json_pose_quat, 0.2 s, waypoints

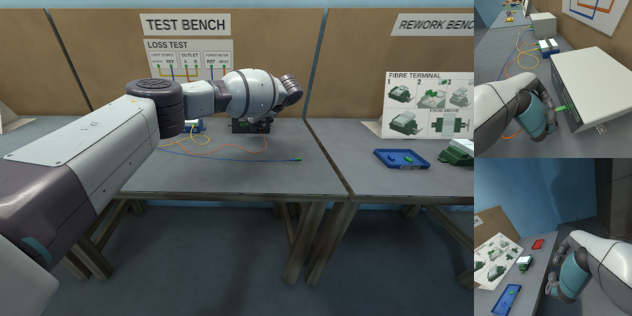R 758 -402 284, 70 33 -64, 43 -91 0, 9, tips 24 37 133, 26 79 135, 9 54 92. L 1004 343 45, 47 4 -88, 45 -87 20, 0, tips 24 -48 133, 27 -68 136, 9 -56 79. Base. Camera 254 43 447, 71 40 -58, 49 -87 0
{"right": {"position": [0.758, -0.402, 0.284], "rotation": [0.092, -0.883, -0.198, -0.416], "gripper": 0.009, "thumb": [0.024, 0.037, 0.133], "index": [0.026, 0.079, 0.135], "middle": [0.009, 0.054, 0.092]}, "left": {"position": [1.004, 0.343, 0.045], "rotation": [0.041, 0.938, 0.248, 0.240], "gripper": 0.000, "thumb": [0.024, -0.048, 0.133], "index": [0.027, -0.068, 0.136], "middle": [0.009, -0.056, 0.079]}, "base": [0.000, 0.000, 0.000]}

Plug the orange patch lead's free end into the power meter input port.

{"right": {"position": [0.759, -0.402, 0.284]}, "left": {"position": [1.007, 0.345, 0.045], "thumb": [0.026, -0.054, 0.130], "index": [0.029, -0.062, 0.132], "middle": [0.009, -0.056, 0.078]}}
